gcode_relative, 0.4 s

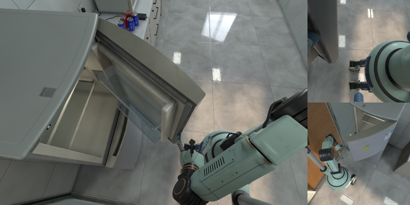R 182 13 1145, -17 -71 -68, -91 38 -17, 141, tips 0 -72 150, 71 41 147, -71 41 147. Camera 317 145 1810, 10 -44 -89, -99 -14 -4

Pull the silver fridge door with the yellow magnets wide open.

G91 G1 X-47.9 Y-71.8 Z-5.1 A1.1 B-2.0 C-13.2 S142.1
M100 (thumb) 0.0 -4.6 -3.2
